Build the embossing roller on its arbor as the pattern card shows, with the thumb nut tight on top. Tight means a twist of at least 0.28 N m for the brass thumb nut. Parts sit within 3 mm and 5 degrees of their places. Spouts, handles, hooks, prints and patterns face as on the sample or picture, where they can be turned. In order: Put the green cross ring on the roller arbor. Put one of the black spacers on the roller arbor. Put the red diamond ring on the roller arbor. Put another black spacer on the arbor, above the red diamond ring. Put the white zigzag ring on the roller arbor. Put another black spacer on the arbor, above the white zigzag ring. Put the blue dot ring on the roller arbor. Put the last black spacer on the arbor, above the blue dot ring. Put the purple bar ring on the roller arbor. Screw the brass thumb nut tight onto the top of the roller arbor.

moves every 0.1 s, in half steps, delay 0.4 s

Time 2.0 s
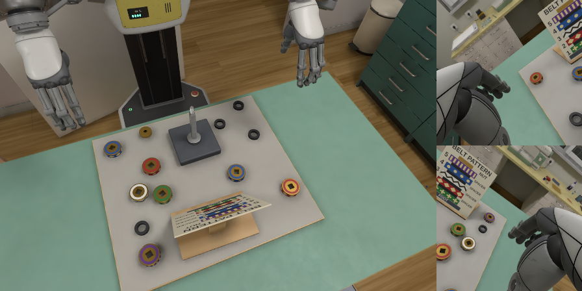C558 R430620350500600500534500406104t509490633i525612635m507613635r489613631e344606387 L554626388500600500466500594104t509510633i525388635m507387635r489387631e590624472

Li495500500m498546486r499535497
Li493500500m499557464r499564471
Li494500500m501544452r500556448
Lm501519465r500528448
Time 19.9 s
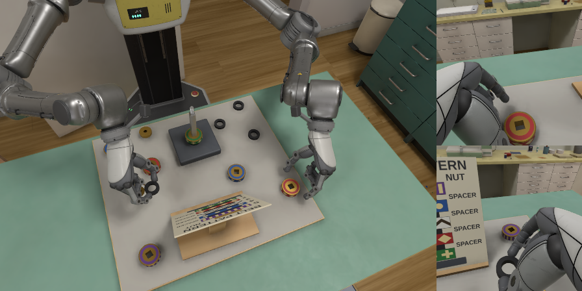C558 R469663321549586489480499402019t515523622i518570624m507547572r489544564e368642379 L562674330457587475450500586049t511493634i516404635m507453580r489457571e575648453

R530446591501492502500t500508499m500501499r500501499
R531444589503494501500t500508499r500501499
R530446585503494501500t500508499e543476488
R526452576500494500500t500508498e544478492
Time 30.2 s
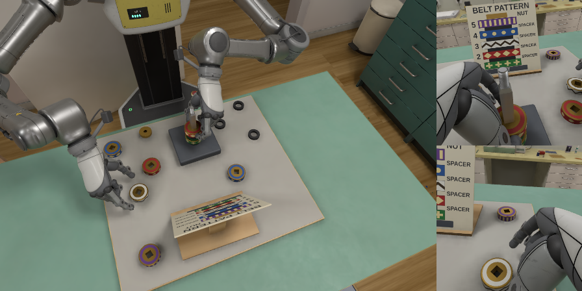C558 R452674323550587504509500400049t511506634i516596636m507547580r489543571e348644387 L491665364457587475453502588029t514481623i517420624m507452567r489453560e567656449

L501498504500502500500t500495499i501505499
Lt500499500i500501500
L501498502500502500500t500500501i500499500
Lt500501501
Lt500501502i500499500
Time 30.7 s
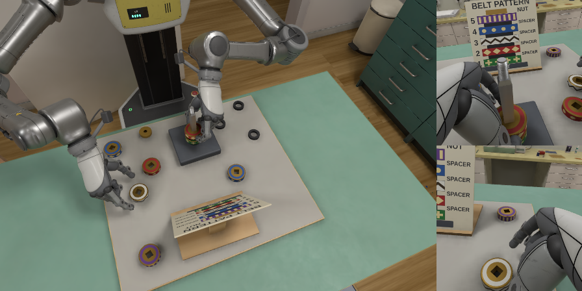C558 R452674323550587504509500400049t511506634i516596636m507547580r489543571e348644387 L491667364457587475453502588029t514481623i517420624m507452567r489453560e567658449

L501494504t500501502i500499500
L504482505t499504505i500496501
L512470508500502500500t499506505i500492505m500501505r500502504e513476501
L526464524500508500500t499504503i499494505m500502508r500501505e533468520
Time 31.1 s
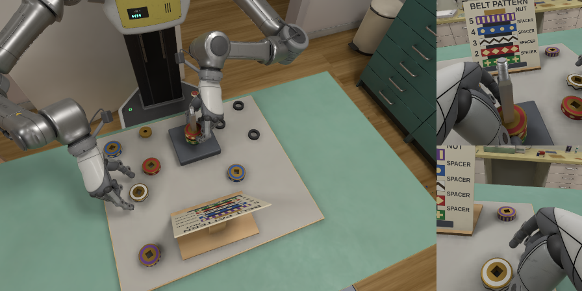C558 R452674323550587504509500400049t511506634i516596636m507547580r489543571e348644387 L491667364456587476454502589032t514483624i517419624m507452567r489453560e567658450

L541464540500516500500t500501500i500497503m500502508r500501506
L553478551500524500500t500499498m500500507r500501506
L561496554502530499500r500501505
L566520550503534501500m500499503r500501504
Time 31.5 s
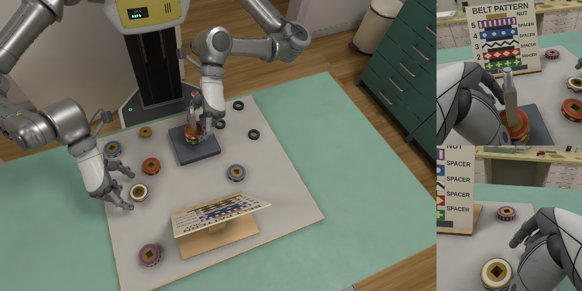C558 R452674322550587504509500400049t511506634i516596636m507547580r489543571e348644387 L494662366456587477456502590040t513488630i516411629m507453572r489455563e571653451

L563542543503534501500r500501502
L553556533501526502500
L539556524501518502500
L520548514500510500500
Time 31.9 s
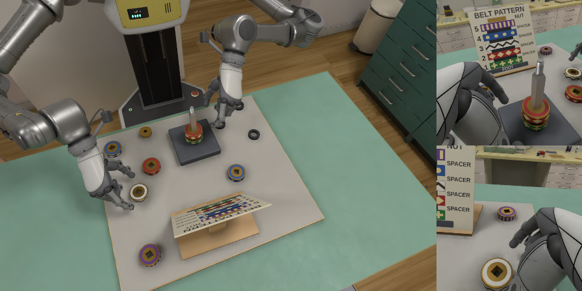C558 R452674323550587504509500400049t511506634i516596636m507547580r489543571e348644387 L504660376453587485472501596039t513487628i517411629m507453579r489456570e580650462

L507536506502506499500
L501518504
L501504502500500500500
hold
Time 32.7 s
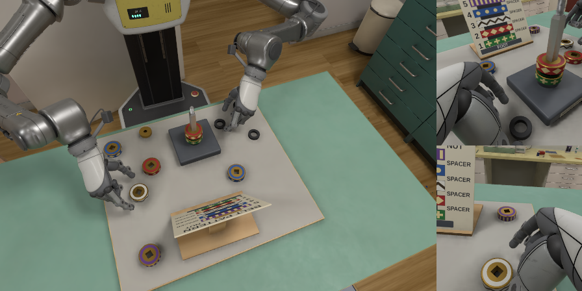C558 R452674323550587504509500400049t511506634i516596636m507547580r489543571e348644387 L514675383450587495491500600039t513487628i517411629m507453580r489457571e588653481

L498498501
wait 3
L490514502t501496497i500504497
L483530500t502495495i500506495
L480532499i500505495
L485526499t501498497i500504497
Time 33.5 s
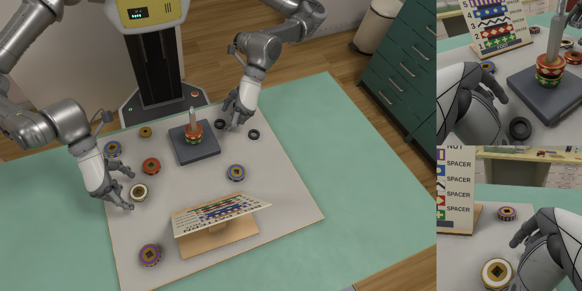C558 R452674323550587504509500400049t511506634i516596636m507547580r489543571e348644387 L514675382450587495491500600039t513487628i517411629m507453580r489457571e588653481

L490516502t500498499i500504499
L493510503i500504500
Lt500497500i500505500
Lt501496500i501505500
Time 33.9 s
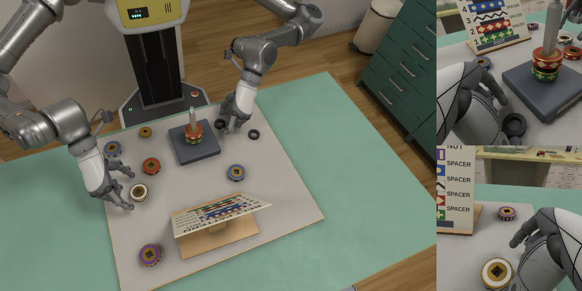C558 R452674323550587504509500400049t511506634i516596636m507547580r489543571e348644387 L511680382450587496491500600031t514482623i517417625m507453580r489457571e586657480

Lt501495501i501505500
Li501505500
Li501505500
Lt501495500i500505500
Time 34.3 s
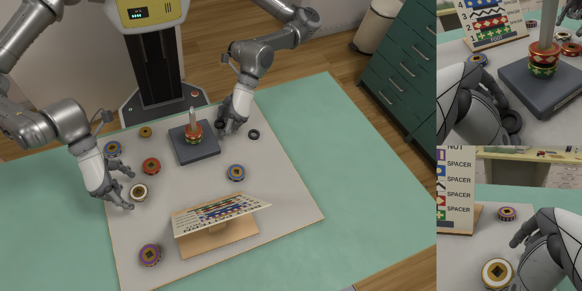C558 R452674323550587504509499400049t511506634i516596636m507547580r489543571e348644387 L510682382450587496491500600027t515481622i517423624m507453580r489457571e585659480

Lt501495500i500505500
L500500500t500498500i500502499
L500484500t500495499i501504498m500500499r500500499
L497464497t500492499i501507497m500500496r500500497
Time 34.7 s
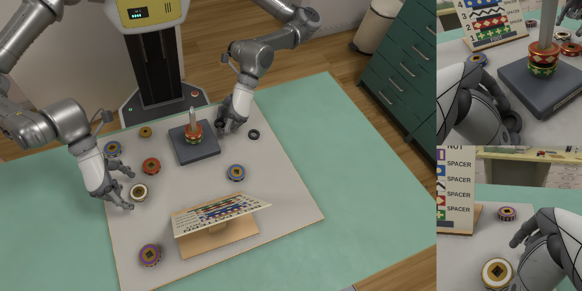C558 R452674323550587504509499400049t511506634i516596636m507547580r489543571e348645387 L510682382450587496491500600022t515479622i518428624m507453580r489457571e585659480

L489438489t500493499i501506498r500500497
L483420478t500496500i500503499m500500497r500500497
L477408468t500497500m500500497r500500497
L473404463t500497499m500500497r500500497
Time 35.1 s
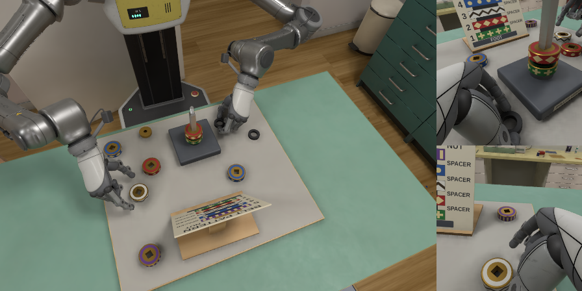C558 R452674323550587504509500400049t511506634i516596636m507547580r489543571e348645387 L510681382450587496491500600020t515478622i518430624m507453580r489457571e585659479

L472402459t500497499m500500497r500499498
L474404460t500497499e481436437
L476410464e478440442
L477418468
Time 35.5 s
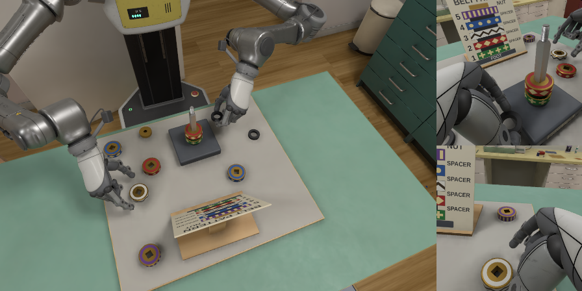C558 R452674323550587504509500400049t511506634i516596636m507547580r489543571e348644387 L506664376450587496491500600020t515477622i518430624m507453574r489456566e584648467

L482436475
L487456483
L495478493
hold
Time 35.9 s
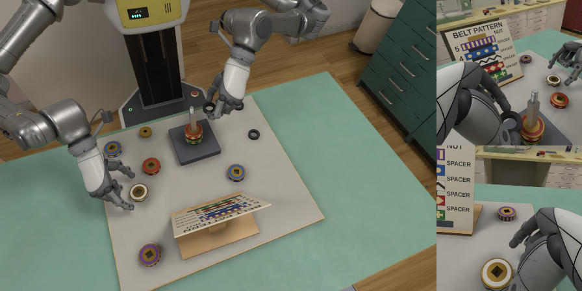C558 R452674323550587504509500400049t511506634i516596636m507547580r489543571e348644387 L501646369450587496491500600020t515478622i518430624m507453572r489456565e580638457

hold
hold
hold
hold
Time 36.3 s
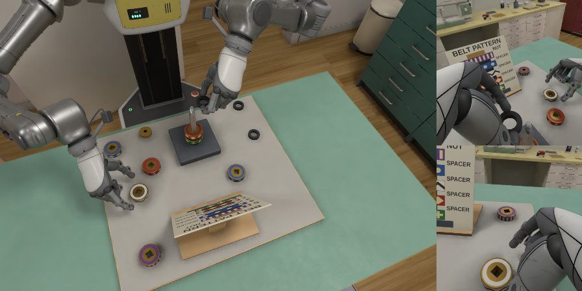C558 R452674323550587504509500400049t511506634i516596636m507547580r489543571e348644387 L498637364450587496491500600020t515478622i518430624m507453572r489456565e577631451

L501500504
hold
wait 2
L484498502
L466500500t499497500
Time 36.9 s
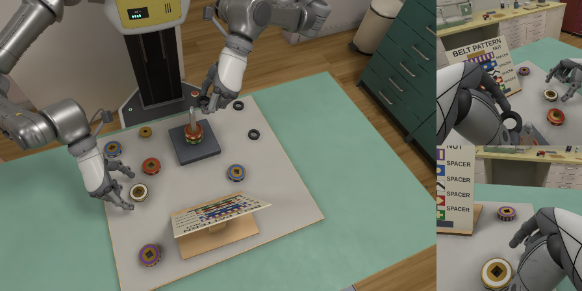C558 R452674323550587504509500400049t511506634i516596636m507547580r489543571e348645387 L498637364450587495491500600020t515478622i518430624m507453572r489456565e577632451

L461506500t499497500
L470510500t499497500
L482516503t499496499
L494520502t500495499i501504499
L501524502t500495499
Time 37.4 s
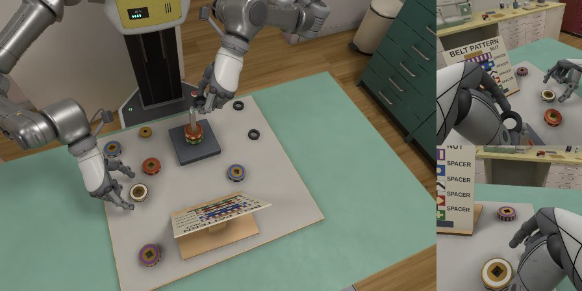C558 R452674323550587504509500400049t511506634i516596636m507547580r489543571e348645387 L495637364450587496491500600020t515478622i518430624m507453572r489456565e576632449

L501526504t499496499
L501526502t499496499
L499528503t499496499
L501540502t499496500
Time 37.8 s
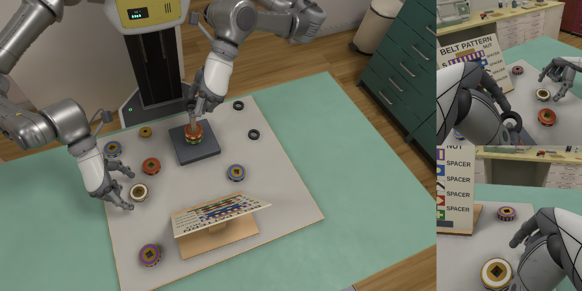C558 R452674323550587504509500400049t511506634i516596636m507547580r489543571e348645387 L491641364450587496491500600020t515477622i518430624m507453572r489456565e574635448

L501552502t499496500
L501560502t499496499
L501560502t499496499
L501548504t499496499
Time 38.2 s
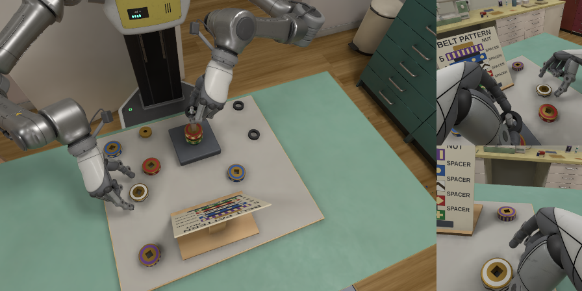C558 R452674323550587504509500400049t511506634i516596636m507547580r489543571e348645387 L491648364450587495491500600019t515477622i518430624m507453572r489456565e574640449

L500530504t499496499
L499512503t499496499
Lt499496499
Lt499496500
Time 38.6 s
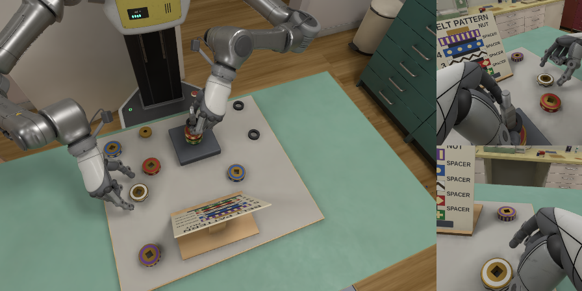C558 R452674323550587504509500400049t511506634i516596636m507547580r489543571e348645387 L491659363450587496491500600019t515477622i518430624m507453572r489456565e573647451

Lt499496500
Lt499496499
Lt499496499
R506506504t501503498i500497498 Lt499498499i500502499
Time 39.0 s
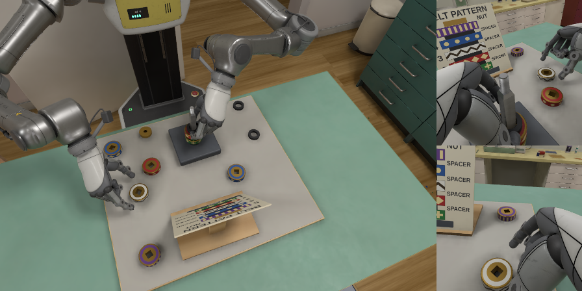C558 R452674323550587504509500400049t511506634i516596636m507547580r489543571e348645387 L491663364450587495491500600019t515477622i518430624m507453572r489456565e573650452

R515522505t501505497i500496497 L501498502500502500500t500500501i500501500
R519530506t501506495i500495495 Lt500501500i500499500
R517528504502500499500t501505495i500495495 Lt500501500
R512518504t501504495i500495495 Lt500501500i500499500
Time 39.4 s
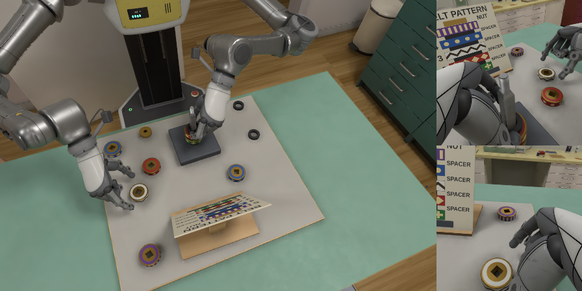C558 R452674323550587504509500400049t511506634i516596636m507547580r489543571e348645387 L491663364450587495491500600019t515477622i518430624m507453572r489456565e573650452

R510510505t501504495i500495495 L500496504t500501500i500499500
R506504504t501504496i500496495 L504486505t499505502i499495500
R503504503t501503497i500496497 L512472504t498507505i498489500m500500504r500501503
Ri500496498 L532462511500504500500t498511508i499486504m500500506r500501505
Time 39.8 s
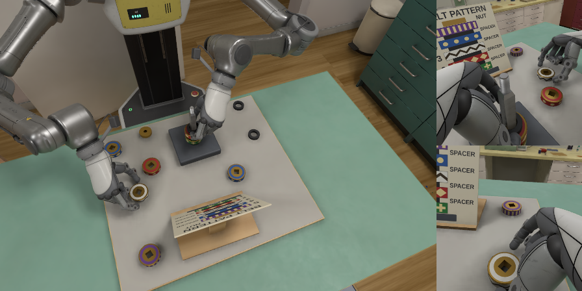C558 R455680323550587505509500400039t513513629i516589630m507547580r489543571e351647386 L491663364450587496492500600022t515479622i518429624m507453572r489456565e573649452

Rt500502499i500496499 L557460528500508500500i499488505m500500506r500501505e540460538
Rt499499503i500500499 L574472545500512500500m500500504
Rt499503503i500498500m500500499r500500499 L581494562500514500500t500501500r500500502
Rt500506502i501494499m500500496r500500497 L577516574500514500500t500498499
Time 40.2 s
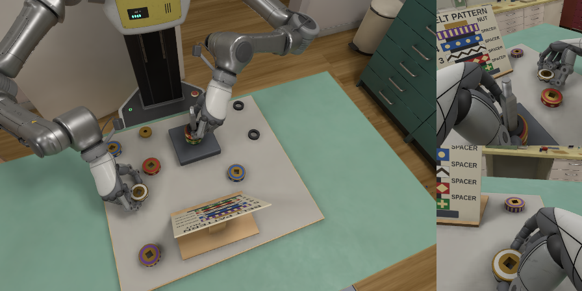C558 R457682323550586505509500400031t514518623i516583624m507547580r489543571e352649386 L492661364450587496492500600029t514483625i517423624m507453573r489456565e574648452

Rt500507500i501493498 L571532580501514502500t501497497m500500501
R503492501t500507499i501491498m500500497r500500497 L567540582501516502500t501497497
R503474503498498501500t500508497m500500497r500500497 L565542582500516500500
R512450515498492501500t500508497m500500497r500500497 L561544577500514500500
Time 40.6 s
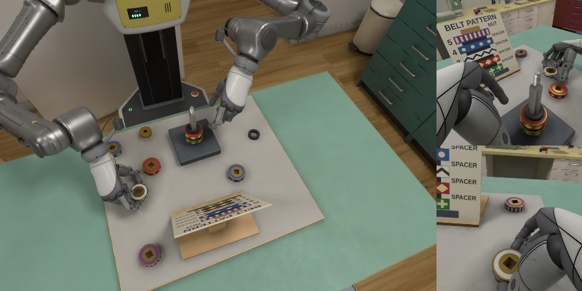C558 R457682323550586505509500400030t514518624i516582623m507547580r489543571e352648386 L506656372450587500499500600042t512491631i516411629m507453579r489457571e584641465

R525430533500482500500t500508497m500500497r500501497e513482489 L553548572500512500500
R538422550500472500500t500508498m500500497r500501497 L539548554502510499500
R548420559500466500500 L521544528
R551422562500464500500t500508499m500500497r500501497 L505532509
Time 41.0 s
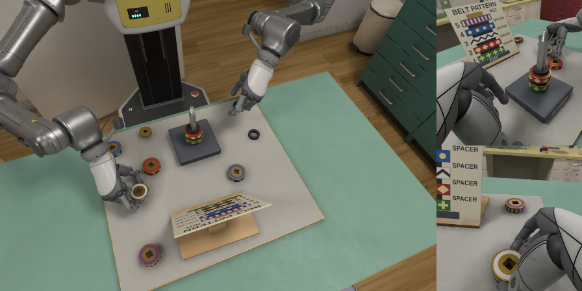C558 R457679324550587505510500401029t514519624i517580623m507547575r489543566e352646385 L522664391450587505511501599039t513487628i516411629m507453580r489457571e594640493

R554422563500462500500 L501516502
R552422566500462500500t500508499m500501497r500501498 L499502503500500500500
R552422566501462497500
R552424564501464497500
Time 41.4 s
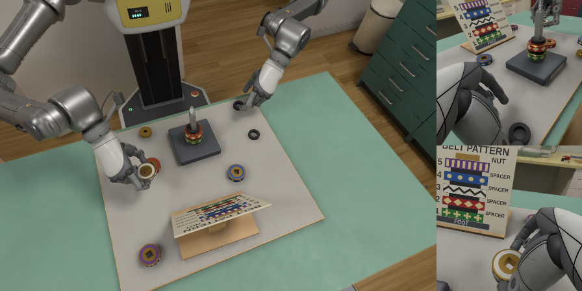C558 R466663335547587515530500405029t514519623i517580624m507547571r489544563e356641382 L529674401451587508516501599039t513487628i516411629m507453580r489457571e596641502

R548430559502466499500
R539442547500472500500
R528458534500480500500
R515474522500488500500
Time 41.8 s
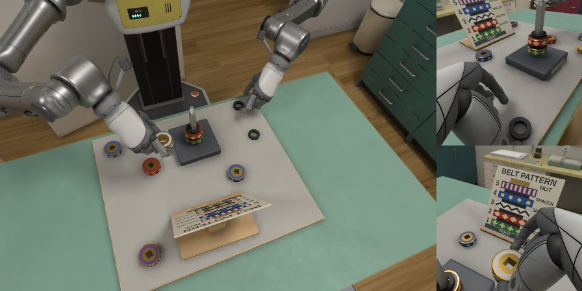C558 R476649347542587526552500415029t514519623i517580624m507548568r489546560e363636379 L529675401451587508517500599039t513487628i516411629m507453580r489457571e596641502

R504488509
hold
R498496501501500497500
hold
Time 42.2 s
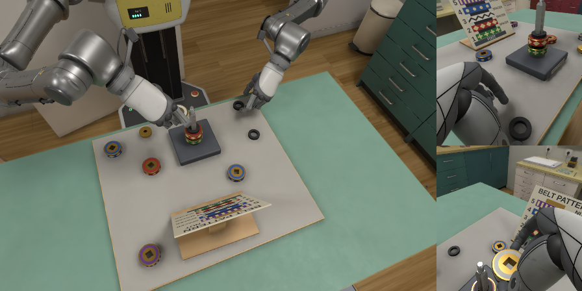C558 R485637357536587534569500427029t514519623i517580624m507548568r489546560e372631376 L529675401451587508517500599039t513487628i516411629m507453580r489457571e596641502

hold
hold
R496498501
L496498501
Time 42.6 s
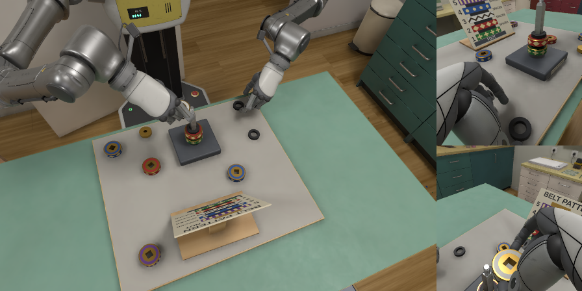C558 R485636358536587535570500429029t514519623i517580624m507548568r489546560e374631376 L529675401451587508517500599039t513487628i516411629m507453580r489457571e596641502

R496498501
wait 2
R509498514
R521500526498502501500
R528504534497502499500
R527508533497502499500
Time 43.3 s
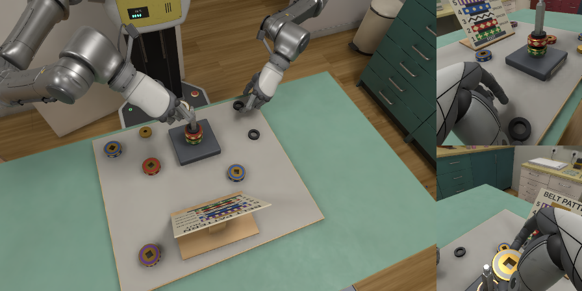C558 R485636358536586535570500429029t514519623i517580624m507548568r489546560e373631376 L529675401451587508516500599039t513487628i516411629m507453580r489457571e596641502

R516514520
R503518507
R496522501
R496524501
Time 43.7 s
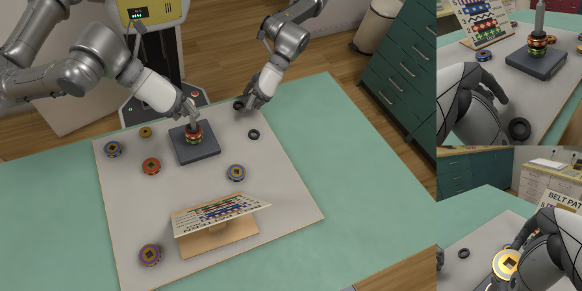C558 R489637363536587534569499428029t514519623i517580624m507548568r489546560e376631375 L529675401451587508517500599039t513487628i516411629m507453580r489457571e596641502

R499524503
R499526503
R496532501
R496542501e498536507
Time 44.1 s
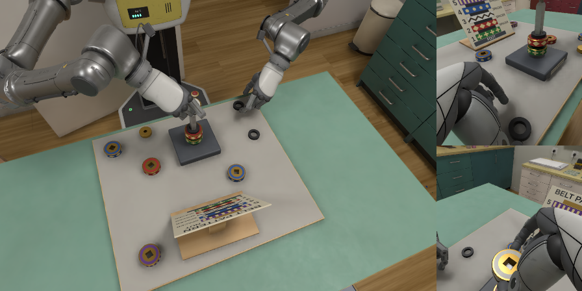C558 R492641365537587534569499428029t514519623i517580624m507548568r489546560e376633375 L529675401451587508517500599039t513487628i516411629m507453580r489457571e596641502

R496552501
R498556501
R498544501
R496528501
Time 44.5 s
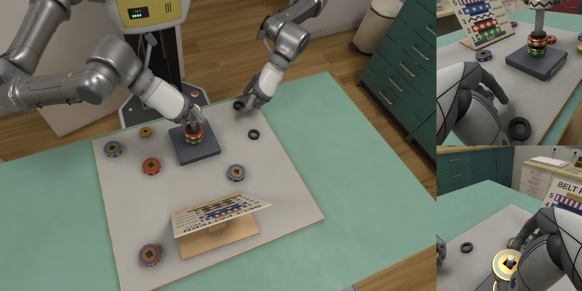C558 R492648365537587534569499428029t514519623i517580624m507548568r489546560e375637376 L529675401451587508517500599039t513487628i516411629m507453580r489457571e596641502

R496510501
hold
R498498501
hold
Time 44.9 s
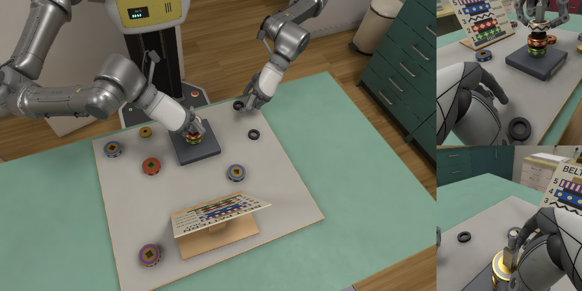C558 R492660365537587534569499428029t514519623i517580624m507548568r489546560e374645378 L529675401451587508517500599039t513487628i516411629m507453580r489457571e596641502

Rt500506499i500495499r500501500 L496500501t500498498i500502498
R496498501500502500500t500502500i500498500 L490512502t501495495i500506495
R496498501500504500500t500500501i500501500r500499500 L484524504i500505495
Rt500499501r500499500 L482526504t501497497i501505497
Rt500499501 L486520503t501498499i501505499
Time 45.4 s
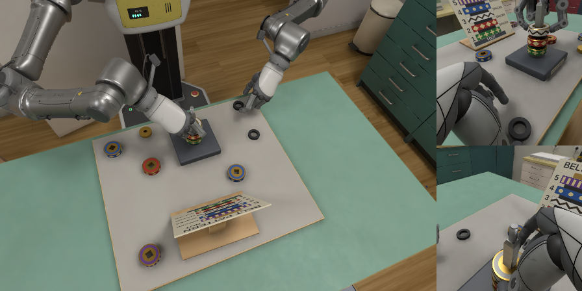C558 R492661365537587534569499428029t514519623i517580624m507548568r489546560e374645378 L529675401451587508517500599038t513487627i516411629m507453580r489457571e596641502

R499498503t500499502i500501500 L490514502
R498494501t499497504i500503502 L493508503t500498500i500505500
R492480496t498493506i500509507m500499504r500499503 Lt500497500i500505500
R486464486t498490508i500510510m500498507r500499506 L496500501t500497500i500505500
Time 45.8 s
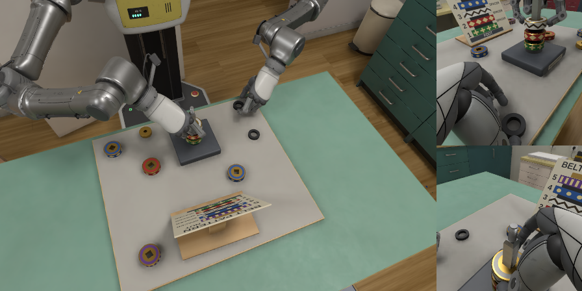C558 R491661365537587533568499426031t514518624i516582624m507548568r489545560e374645378 L526680401451587508517500599030t514482622i517418624m507453580r489457571e595644502

R474458459t498490505i500508508m500498508r500499508 L496502501t501497500i501505500
R463462430i500504504m500500507r500499506 L496502501t501497500i501505500
R458482411t500499500m500501505r500499505 L496502501t501495500i501505500
R460502400500498500500t500501500m500501503 Lt500499500i500501500
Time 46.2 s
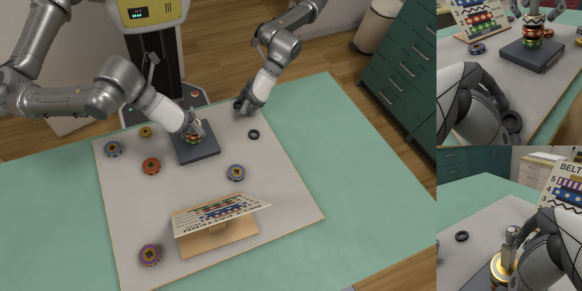C558 R490657363537587533568499426043t512510632i516591631m507547572r489544563e373643378 L525682401451587508517500599023t515479622i517426624m507453580r489457571e594646502

R465518400 Lt500497499i500503498m500500499r500500499
R471526411m500500501 Lt500494499i500506497m500500497r500500497
R477524432499500498500 Lt500492499i501507497m500500496
R486514456 L498498501t500491499r500500497
